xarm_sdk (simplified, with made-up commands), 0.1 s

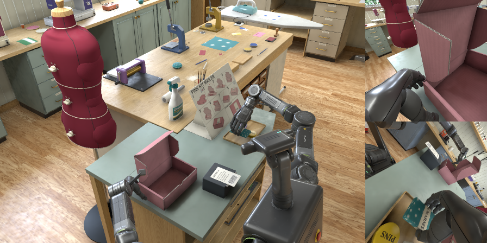R 484 -525 899, 19 2 -98, -3 100 2, 53, tips 15 13 124, 21 81 125, 4 81 125, -12 80 122, -27 77 109. L 636 98 886, -20 -46 -86, -92 40 0, 74, tips 15 -2 124, 21 -91 125, 4 -91 125, -13 -91 122, -28 -93 108. Base. Camera -92 731 1920, 50 -65 -58, -80 -60 -2
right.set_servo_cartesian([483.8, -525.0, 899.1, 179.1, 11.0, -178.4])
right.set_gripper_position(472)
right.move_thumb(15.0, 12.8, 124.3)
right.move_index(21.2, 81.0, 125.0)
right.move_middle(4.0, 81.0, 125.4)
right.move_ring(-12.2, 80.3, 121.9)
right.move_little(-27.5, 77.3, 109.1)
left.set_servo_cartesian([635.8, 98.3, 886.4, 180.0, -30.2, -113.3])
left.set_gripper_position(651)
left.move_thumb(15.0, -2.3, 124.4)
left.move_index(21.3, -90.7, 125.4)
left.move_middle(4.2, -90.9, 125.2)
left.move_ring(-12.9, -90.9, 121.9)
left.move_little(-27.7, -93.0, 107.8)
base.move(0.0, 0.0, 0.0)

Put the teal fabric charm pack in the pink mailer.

right.set_servo_cartesian([487.3, -481.1, 924.4, 179.0, 11.0, -178.9])
right.set_gripper_position(339)
right.move_thumb(14.4, 27.9, 122.3)
right.move_index(21.1, 73.4, 124.2)
right.move_middle(4.1, 75.9, 124.5)
right.move_ring(-11.8, 77.5, 121.7)
right.move_little(-27.6, 77.6, 109.1)
left.set_servo_cartesian([635.8, 98.2, 886.3, 180.0, -30.2, -113.3])
left.set_gripper_position(648)
left.move_index(21.3, -90.9, 125.4)
left.move_middle(4.2, -91.1, 125.2)
left.move_ring(-12.9, -90.4, 121.9)
left.move_little(-27.7, -93.0, 108.1)
base.move(0.1, 0.0, 0.0)
